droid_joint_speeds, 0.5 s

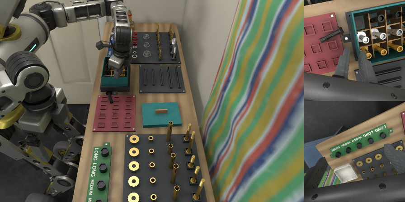R joints 126 68 -93 112 -65 113 -131, 342 -306 271, 0 0 -100, 0 100 0, 110. L joints 89 39 -85 111 -81 103 -119, 368 149 103, -17 10 -98, 21 98 6, 18. Torso joints 339. Base. Camera 619 -617 777, -9 68 -72, 99 17 4

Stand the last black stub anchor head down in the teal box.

[0.00, 0.00, 0.00, 0.00, 0.00, 0.00, 0.00, 0.00, 0.25, -0.40, -0.41, -0.26, 0.23, 0.00, -0.50, 0.84, 0.000, 0.000, 0.000, 0.000]
